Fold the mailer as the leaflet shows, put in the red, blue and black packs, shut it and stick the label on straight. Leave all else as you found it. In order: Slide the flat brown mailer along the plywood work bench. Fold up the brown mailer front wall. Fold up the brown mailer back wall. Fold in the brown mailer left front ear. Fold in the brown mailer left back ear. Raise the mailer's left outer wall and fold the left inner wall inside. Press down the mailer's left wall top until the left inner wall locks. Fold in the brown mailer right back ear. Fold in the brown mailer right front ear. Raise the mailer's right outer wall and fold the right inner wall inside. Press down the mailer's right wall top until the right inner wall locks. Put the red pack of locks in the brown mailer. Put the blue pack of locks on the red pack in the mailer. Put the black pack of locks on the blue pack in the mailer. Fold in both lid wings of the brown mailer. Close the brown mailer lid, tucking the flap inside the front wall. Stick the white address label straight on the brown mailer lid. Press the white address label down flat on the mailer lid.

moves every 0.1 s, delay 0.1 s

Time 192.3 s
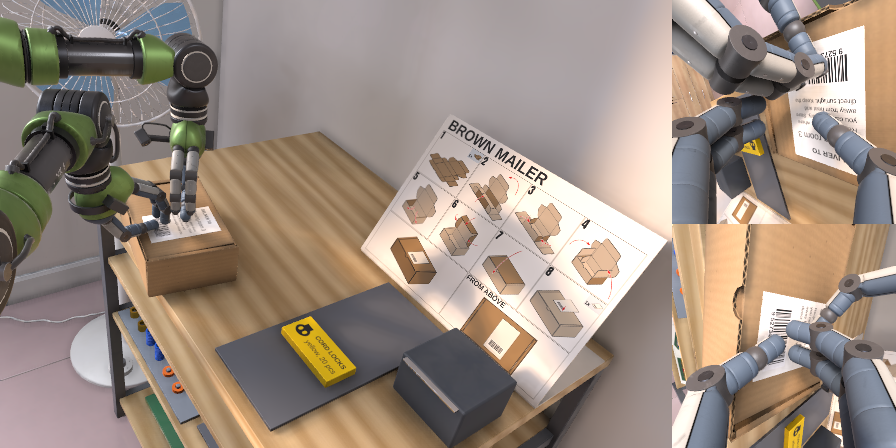C533 R443640447549569553548428551001t500492644i512510646m488510646e427580341 L454634451510571430493571570037t500532646i512477646m488477646e376568435

Rt500483505 L503509498t500507502
Rt500482505 L507508499t500508502
Rt500481505 L512506502t500509502
L516505505t500510502
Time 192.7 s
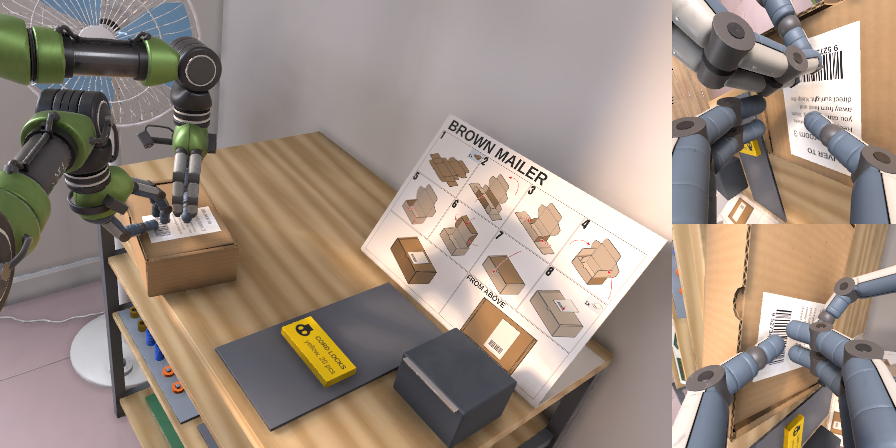C533 R443640447549569553547428550001t500492644i512510646m488510646e427581341 L455636451509570429492571570031t500525646i512477646m488477646e378566436

Rt500480505 L519504509
Rt500480506 L520503510
Rt500479506 L514502508
Rt500479506
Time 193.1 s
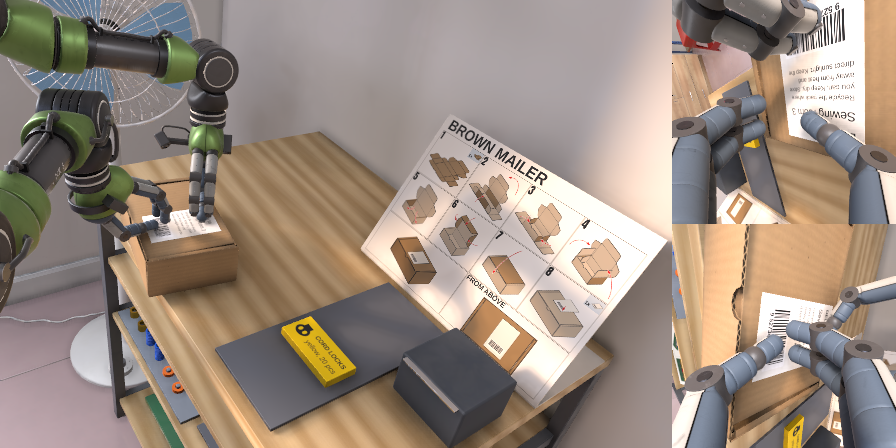C533 R443639447549569553547428550002t500491644i512510646m488510646e427581341 L462636454508570429492572569028t500523646i512477646m488477646e386560440

Rt500478505 L502503501t500513502
hold
Rt500478505
Rt500477505 Lt500514501
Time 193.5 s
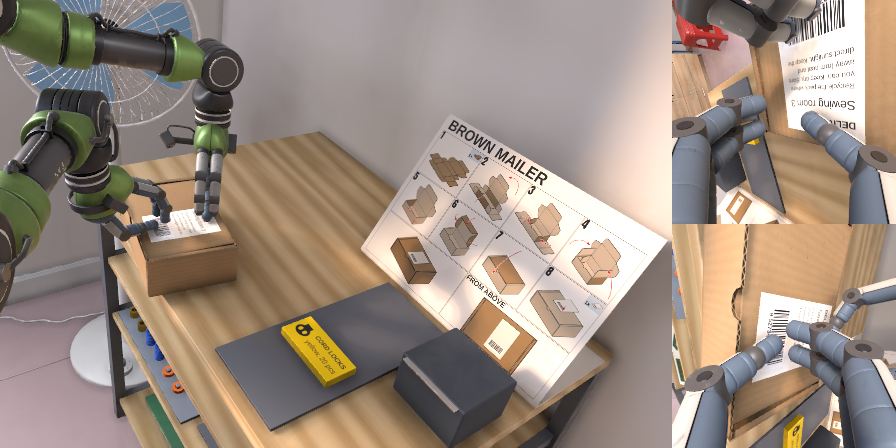C533 R443639447549569553547427550003t500490645i512510646m488510646e427581341 L463636454508570429492572569029t500523646i512477646m488477646e388558441

R499505498
R500505499t500476506
R500504499 Lt500514502
R501504499 L500503501
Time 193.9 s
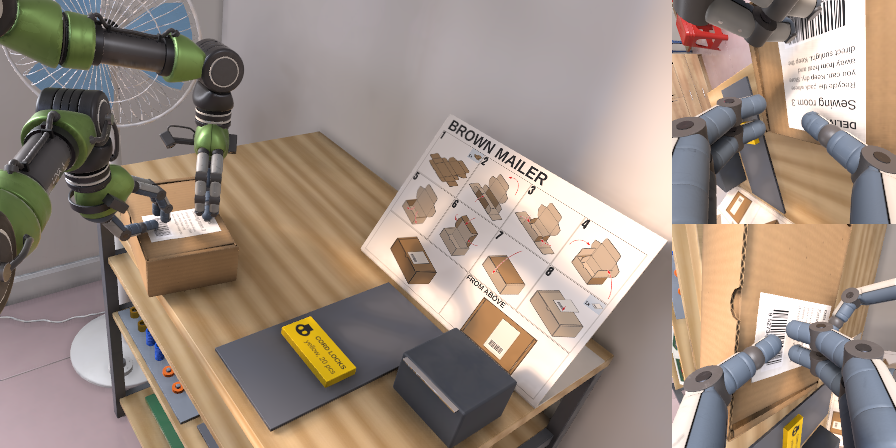C533 R443639447549569553547428550004t500489645i512510646m488510646e427581341 L463636454508570429492572569029t500524645i512477646m488477646e389558441

R503505500t500477505
R505505502 L500504501
R508506503498500501500
R511506504
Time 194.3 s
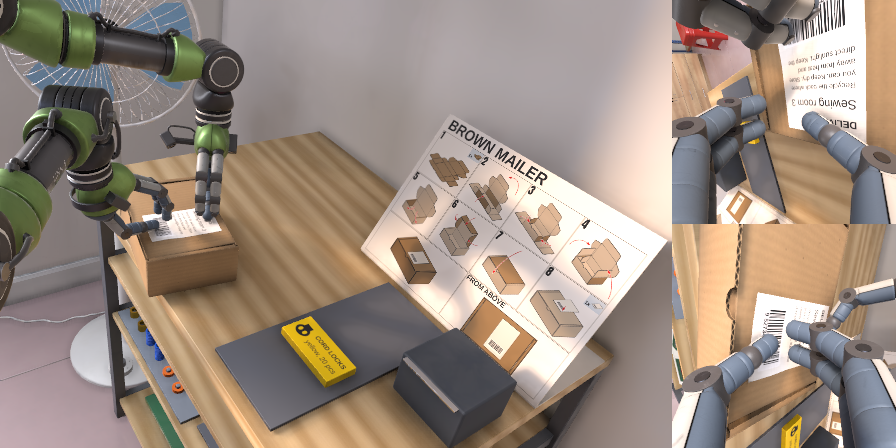C533 R443638447549569553548428550007t500486646i512510646m488510646e427581341 L463636454509570429492572569029t500524645i512477646m488477646e389557441

R514507506498500501500
R517508507498500501500t500482504 Lt500514502
R519508509497501501500t500483504
R521508510497501501500t500484503 Lt500514503
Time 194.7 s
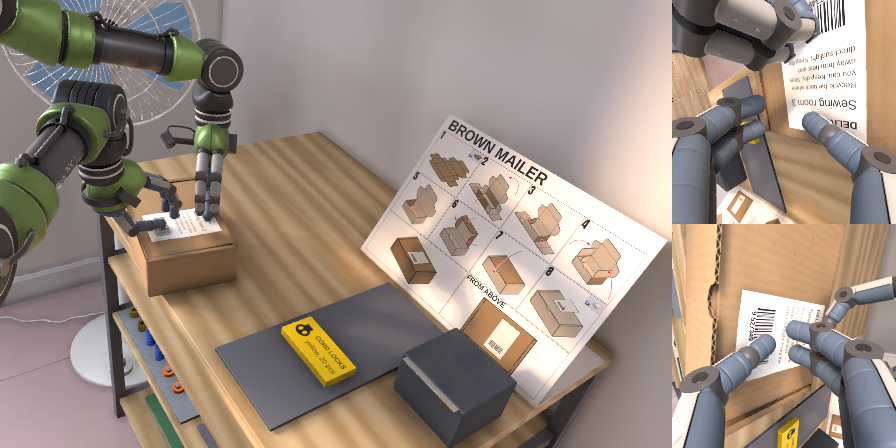C533 R447638449547571552549430552009t500484646i512510646m488510646e426581343 L463636454509570429492572569030t500524645i512477646m488477646e389557442

R518508508
R513508505t500485504
R508508503499500500500t500486504
R505508501
